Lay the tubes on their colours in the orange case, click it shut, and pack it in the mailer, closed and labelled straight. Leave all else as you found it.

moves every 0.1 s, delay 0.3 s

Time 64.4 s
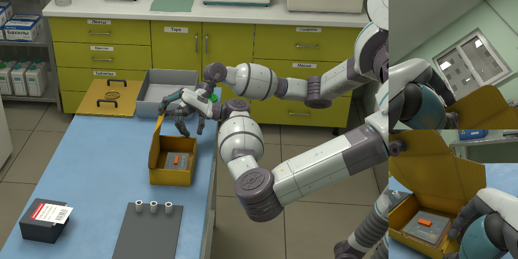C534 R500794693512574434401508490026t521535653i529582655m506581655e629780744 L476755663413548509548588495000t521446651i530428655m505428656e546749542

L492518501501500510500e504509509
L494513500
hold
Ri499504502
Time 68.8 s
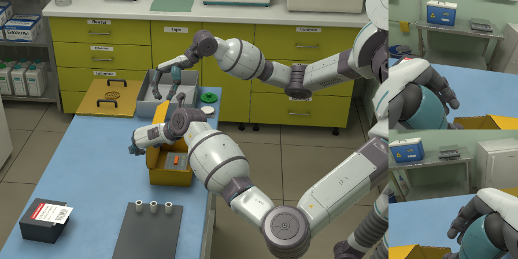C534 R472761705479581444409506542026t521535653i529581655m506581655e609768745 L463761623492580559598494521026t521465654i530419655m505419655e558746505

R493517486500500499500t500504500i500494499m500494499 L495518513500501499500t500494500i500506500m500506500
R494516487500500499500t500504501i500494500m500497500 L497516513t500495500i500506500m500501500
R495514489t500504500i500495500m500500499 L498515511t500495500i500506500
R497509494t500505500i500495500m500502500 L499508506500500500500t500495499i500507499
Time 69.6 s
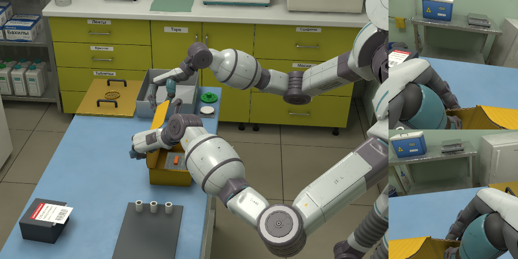C534 R468771697482580443409508541005t522546654i529567655m506575654e607772739 L461771631494580559598493520003t521453654i530433655m505425655e557751513

R500501500500501499500t500506498i500495498m500498500 L500501500500499500500t502489495i500507496m500506498
R502500500500506500500t501511496i500492497m500497499 L502500500500494500500t502487495i499508496m500505498e500501501
R504500500500512502500t501514495i500490496m500496498 L504500500501488501500i499508497
R508501499499518503500 L507500500502482503500
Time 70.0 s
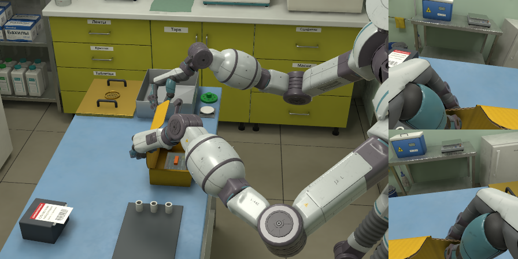C534 R469771697481580444410509542002t522548653i530566655m506575654e606772739 L461771631493580559598493521000t521452653i530435654m506427654e557751513

R510500498498523504500i499490496m500496498 L510501500503477503500
R511500496498525504500 L511500501503475503500e504519518
R511501495498525504500 L512500503503474504500e502519523
R511501492498525505500 L513501505503474505500e502519527
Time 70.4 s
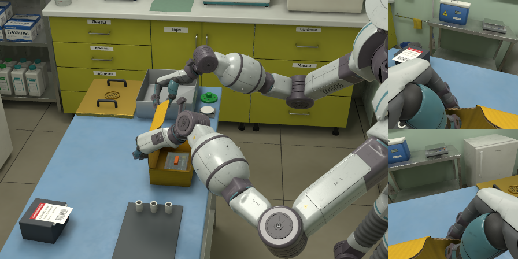C534 R471771697463578449424506564001t521549653i530565655m506575654e611778736 L463771631475578558589495546001t521452652i529435654m506427654e559756516

R512503489497525506500 L515503508504475505500e503522533
R512502482496524508500 L516502515505476506500e502522539
R511503476496522509500 L516503521506478508500e502521543
R506503473498516509500t505510497i500488495m501494498 L513503525505484509500e502517539
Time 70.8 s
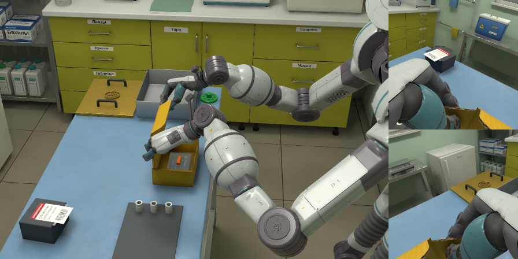C534 R475771695442573463450504587000t520550652i529565655m505575654e615788725 L467771633450572549568497573000t519451652i529435654m506426655e560764526

R500502474499509508500 L507501525503491508500t505492498e501510530
R497502481500503505500m500499500 L502501518501497505500
Rt501508497i499483494 L501501511t501493498
hold
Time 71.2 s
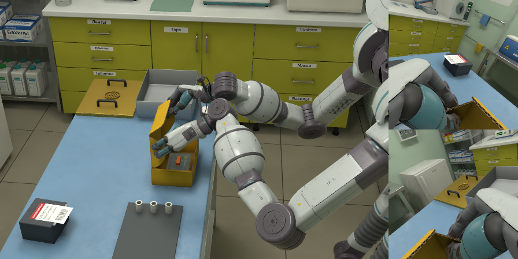C534 R477771688428564475468502595000t522551652i530572656m506570652e617797711 L471771639434563541552499585000t522449652i529427656m506430653e561771539

hold
hold
R499502491 L501502508t498493498i500518494m500501500
R500502490500498501500t499506498i500482494 L502502509500502500500t498496498i500517494
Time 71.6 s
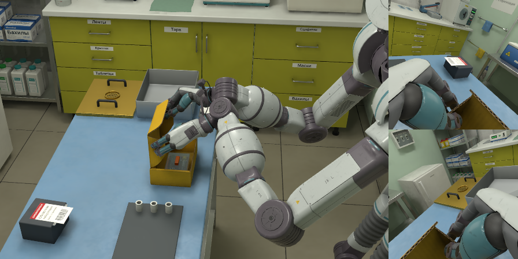C534 R477771687426563476470501595001t524550652i529574657m506570653e617797709 L471771640432562540550500587001t524449652i529425657m506431653e561771541

R505505489500497504500t498504499i500483495m500501501 L508505508501502504500t498497499i500516495m500499500
R512509490501497508500t498503499m500502501 L516509506501503508500t497498499i500516495m500499500
R520515491502497513500i500483495 L523515504501503513500t497499499i500516495e515514485
R524521491502497517500t498503499 L525520503502503515500t497499500i500516496e519516483
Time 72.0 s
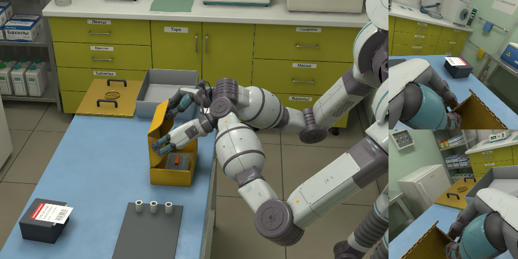C534 R478772686424560476470500595003t524550653i530576657m506571653e619798708 L472772640429559539549501587002t523450652i529424657m506430653e562772542

R523525492501498518500t498503499 L525524501502503516500i500515496e521517483
R520527494500499518500 L521526500501504515500t499498500e520515483
R515526495497504517500i499484495 L515525500498506513500t500497499e515509481
R510524495494508516500 L510521499496508510500e510502479
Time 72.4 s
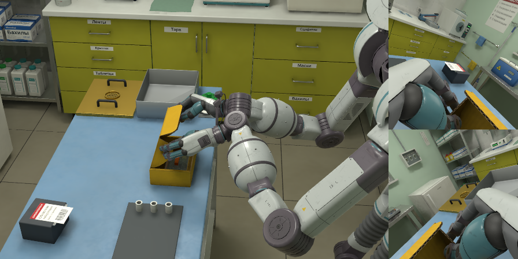C534 R487776685413544478471491595005t523548653i530575657m506572654e639805708 L481777639420544541549508587005t521452653i530424657m506429653e569778535

R506521495491510516500t500504499m500501500e522514452 L506517499495509509500m500499501
R505521496490510516500e514508467 L505517499494509508500
R504519497491509514500e508505475 L504515500494508507500t501496499
R503515498493507511500e505505477 L503512501495507505500
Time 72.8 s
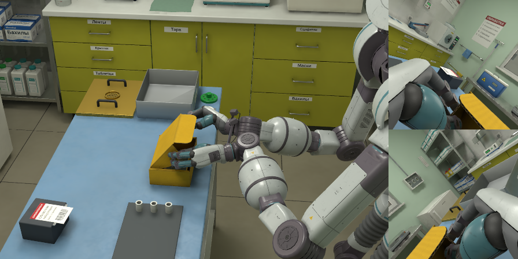C534 R492784685403521485484493598003t522548653i530572657m506572654e654812693 L486784638417532546553520582006t521454653i530426657m506429653e574780527

R501509497496504506500 L502508502
hold
R498502497
hold
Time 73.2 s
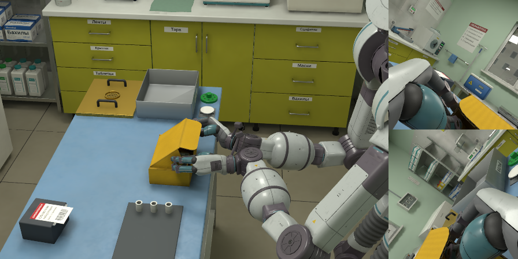C534 R494788685400504495495501600003t522548653i530570656m506573654e657814684 L487788637418528550557529577006t521455653i530427656m506429654e575780522

Rt501505499i499488496m500499500 Lt500496499i500508497
R498502498t501509497i499485494m500498499 Lt500499500i500503499
R498502499t501511496i499483494m500497499 L500502502t500501500i500499500
R498502500 L500502501m500499500
R498502500i499485495 L499502500t500501500m500498500
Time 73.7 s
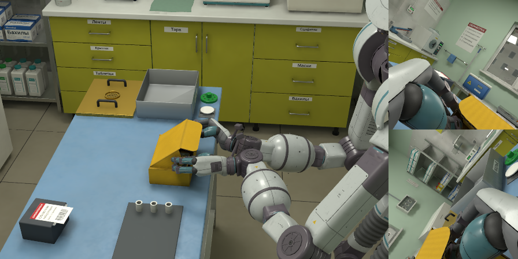C534 R494788685400504495495501600002t522548653i530569656m506572653e656814683 L487788637418528550557529577007t521455654i530427656m506429654e575780522

Lt500502500i500501500m500498500
R499502500t502510497i500485494 L499501500t500504500i500499499m500496500
L499501499t500506500i500494499m500493500
R498502500 L501501499t500507500i500491498m500491501
